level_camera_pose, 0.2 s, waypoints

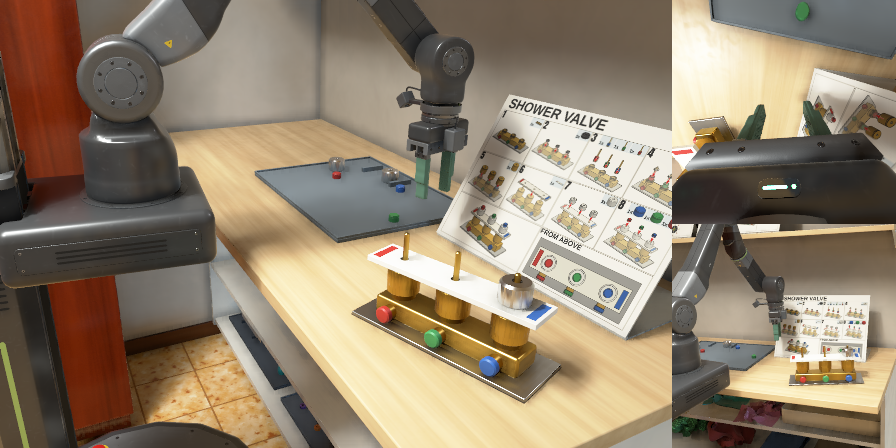R 182 337 989, 0 100 -1, 74 1 67, 54. Base. Camera 1258, 1 38 92, 100 -2 0
R545584497500600499574501567054 B500500500

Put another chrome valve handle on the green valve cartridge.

R544586510500600500574500567054
